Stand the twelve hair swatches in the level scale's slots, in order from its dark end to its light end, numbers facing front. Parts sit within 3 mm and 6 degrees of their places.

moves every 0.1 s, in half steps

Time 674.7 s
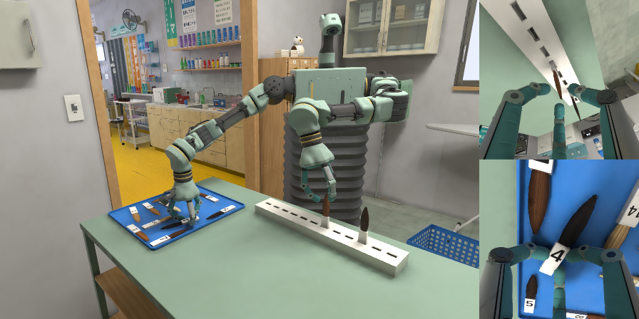C517 R453620471502600501457500590024t500476632i515510632m484510631e459566541 L558588442523594476572501569034t500525647i521488647m478488647e613531474

R535430489495536492500t500506497i494495496m506495497 L514440499498470524500
R556426479493560487500i495494497m503496499 L516444501499462532500
R580432469494582480500t500507497i496494497 L520450498501452538500
R591442464494594476500i497494497m500496499 L522456498504446544500
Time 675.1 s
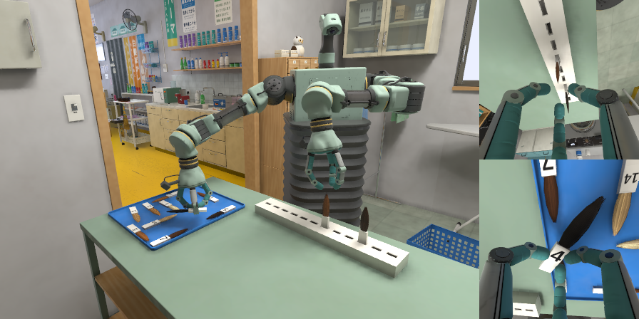C517 R463609467509599495491506599021t500476633i513510631m487510631e456560540 L560579441510597479552513584034t500525647i521488647m478488647e621525471

R599452461498602472500 L524464496508440547500e573502484
R599458461499604468500 L524470496512436549500e579514487
R601462459503606466500i498493497m500496499 L524474498516434549500
R601466459505604461500 L526478498520434548500
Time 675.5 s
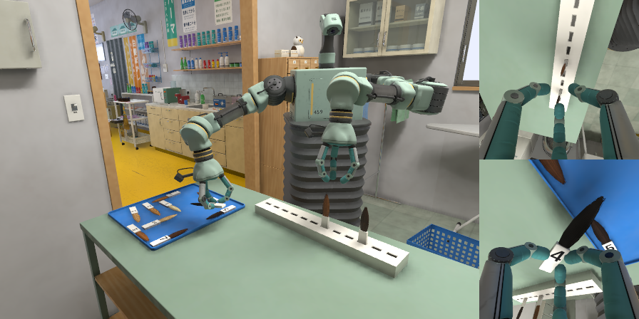C517 R480602459521597485551502586021t500476633i513510631m487510631e456558537 L563574441488598485513516598034t500525647i521488647m478488647e636525469

R603468459509604459500e518514470 L526482498524434546500
R601470459512602457500e522518470 L526486496528434546500
R603472461516600454500t500507496m499496500 L524490496532436543500
R601474459520598452500 L524492496536438543500
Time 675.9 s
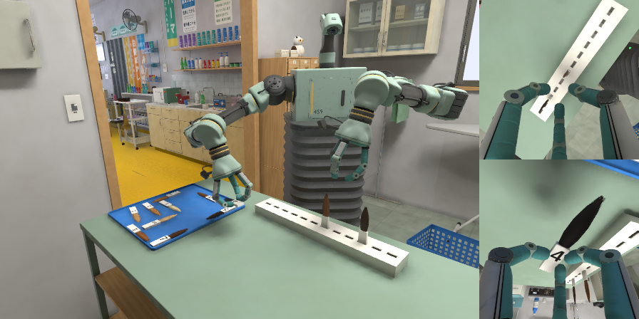C517 R498597451534591476588478541021t500476633i513510631m487510631e459560533 L566572440466594492472497596034t500525647i521488647m478488647e650529469

R601476459522596450500 L522496496537442539500
R603478459526594448500 L520496496537446537500
R601478459527592445500 L518498496537452531500
R603478459531590441500i499492497m499496499e537534463 L518498498537456529500e537542513
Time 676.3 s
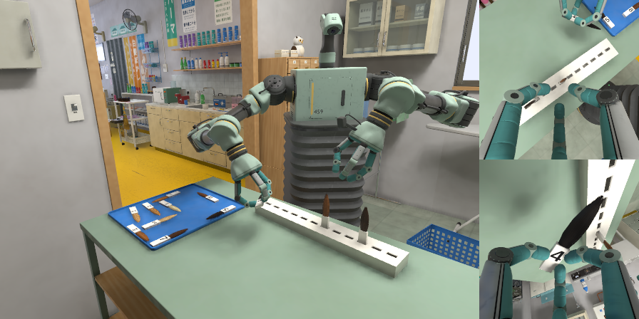C517 R515593444545583467584449485022t500476632i513510631m486510632e463562527 L569572439448585499447469579034t500525647i521488647m478488647e660535470

R601480459533588439500e541538464 L516500499534464525500
R601482461537586437500t500507497i496496497m503496497e547540462 L514502499532468521500
R601482461539582436500e549538464 L512500497528474518500
R603482461541578434500e553540463 L508500499525478516500
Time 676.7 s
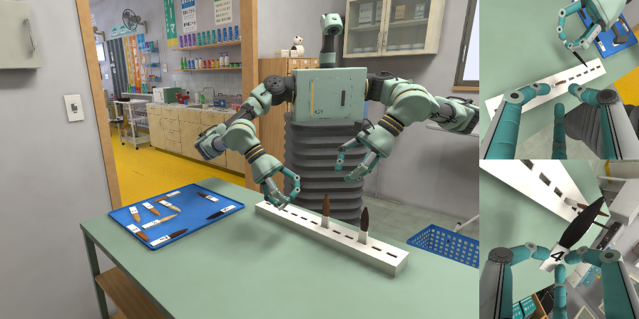C517 R533590436555572458542433438021t500476632i512510631m487510631e469569521 L570572438437578504439448560034t500525647i521488647m478488647e665541472

R595484464539570436500e555538465 L506500499521482512500
R583486467537560443500e552536469 L506502501517486511500
R562488477530546455500 L502500502511490507500
R545492484521530468500 L500502502506494505500
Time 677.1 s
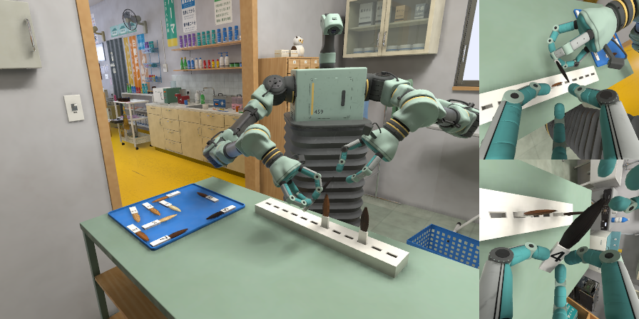C517 R547588430561563453496443418021t500476633i512510631m488510631e478574517 L571572438433574506438439549034t500525647i521488647m478488647e668544474

R526494494511516483500
Ri497494497
hold
hold
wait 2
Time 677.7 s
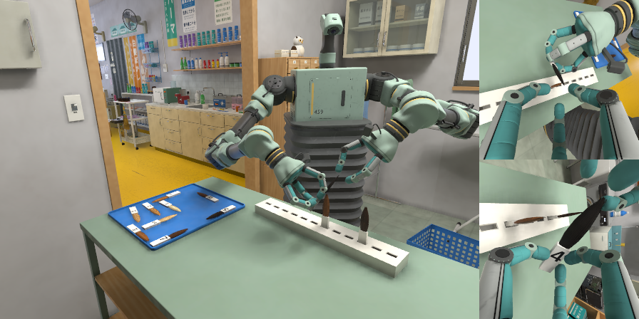C517 R549588429562561452489445417021t500476633i512510631m488510631e480576516 L570573438432573506438438548034t500525647i521488647m478488647e668545474

L492494501503494492500t500495500i496503500m505502500
L480494500507490483500
L461504495508488479500t500495500i495503500m505502500
L451520490506490481500t500495500i495502500m505503500
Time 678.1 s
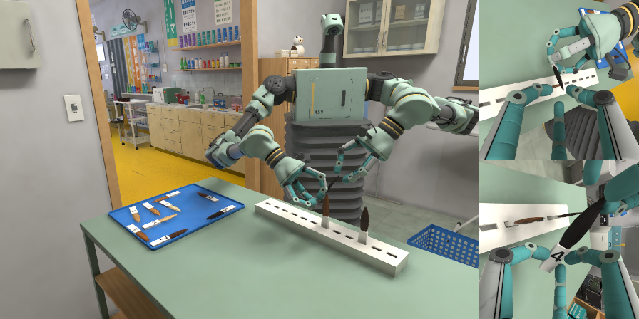C517 R549588429562561452490445417021t500476633i512510631m488510631e480576516 L568573437437577505432441543025t500520647i518490647m482490647e663540472

Ri498493497m501496499 L449534486t500495500i495502500m505503500
L454538484t500495500i495503500m505503500
L471528488t500495500i495503500m505503500
L486514495t500495500i495503500m505503500
